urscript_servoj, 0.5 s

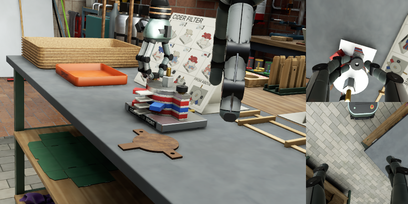R joints 43 -17 72 -13 -115 -84, 599 -108 230, 0 0 -100, 0 100 0, 126, tips 0 -75 146, 12 74 147, -12 74 147. L joints 6 49 86 48 -93 -130, 437 519 115, 0 0 -100, 60 80 0, 31, tips 0 25 146, 12 -23 146, -12 -24 146. Torso joints 813. Base. Camera 572 -516 317, -12 96 -27, 99 15 9
servoj([0.7478, -0.2906, 1.2527, -0.2346, -2.0109, -1.4714]) # right
rq_move(0) # right
set_thumb([0.000, -0.075, 0.146]) # right
set_index([0.012, 0.074, 0.147]) # right
set_middle([-0.012, 0.074, 0.147]) # right
servoj([0.0966, 0.8497, 1.5009, 0.8461, -1.6202, -2.2695]) # left
rq_move(191) # left
set_thumb([0.000, 0.025, 0.146]) # left
set_index([0.012, -0.023, 0.146]) # left
set_middle([-0.012, -0.024, 0.146]) # left
set_torso([0.813])
set_base([0.000, 0.000, 0.0000])

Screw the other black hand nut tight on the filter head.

servoj([0.0913, 0.8551, 1.5036, 0.8550, -1.6179, -1.1354]) # left
rq_move(189) # left
set_index([0.012, -0.024, 0.146]) # left
set_base([0.000, 0.000, -0.0004])
